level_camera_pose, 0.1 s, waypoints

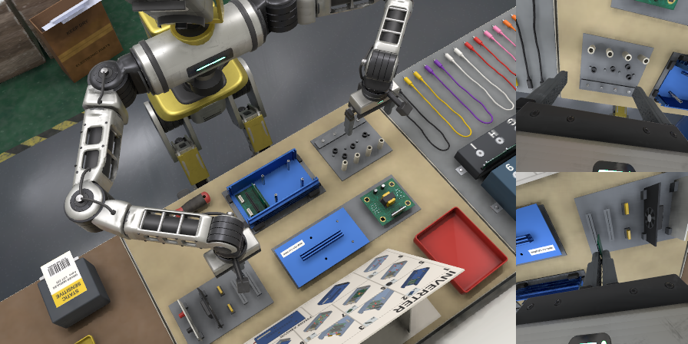R -119 1058 310, 0 100 -1, -85 -1 -53, 4. L 211 1035 678, 0 100 0, -87 0 -49, 110. Base. Camera 1155, -6 89 46, 100 7 0
R470764327500600499415499447004 L553759420500600500413500451110 B500500500

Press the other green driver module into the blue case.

R472764340500600500415500447000 L553758419
